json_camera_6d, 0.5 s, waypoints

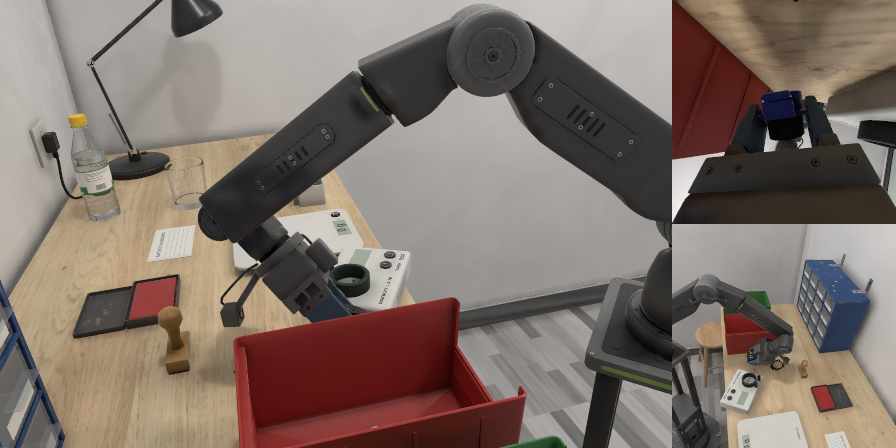R 7 117 646, 67 74 4, 2 -7 100, 49. Camera 455, -7 -89 -45
{"arm": {"position": [0.007, 0.117, 0.646], "rotation": [-0.740, 0.670, 0.061, 0.016, -0.072, 0.997], "gripper": 0.049}}

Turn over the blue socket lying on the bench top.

{"arm": {"position": [-0.037, 0.109, 0.670], "rotation": [-0.783, 0.220, -0.581, -0.506, 0.318, 0.802], "gripper": 0.039}}
